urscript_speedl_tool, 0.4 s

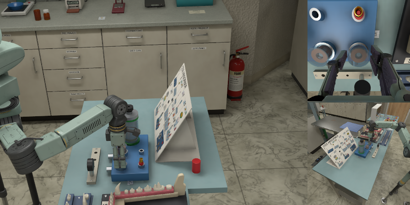R -163 1008 1290, 0 100 0, 1 0 -100, 55. Base. Camera 1090, -2 50 86, 100 3 0

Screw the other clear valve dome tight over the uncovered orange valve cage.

speedl(in_tool([0.001, 0.000, 0.000, 0.00, 0.00, -2.10]), a=5)
rq_move(139)
set_base([0.000, 0.000, 0.000])
